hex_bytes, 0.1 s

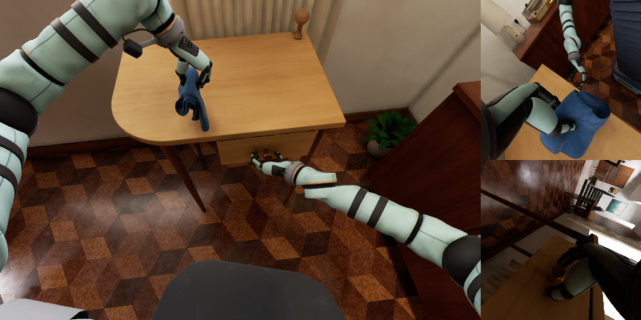R 66 596 353, -11 44 89, -99 0 -12, 48, tips 12 11 105, 18 69 105, 3 73 108. L -115 370 406, -21 98 1, -98 -21 4, 9, tips 15 -18 105, 18 -41 105, 3 -39 106. Base. Camera 650, -2 87 49, 100 3 0

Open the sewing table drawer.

8008008008008008006D7800800800800800800800800800800800800800800800FFF800800800800800800800800800800800800
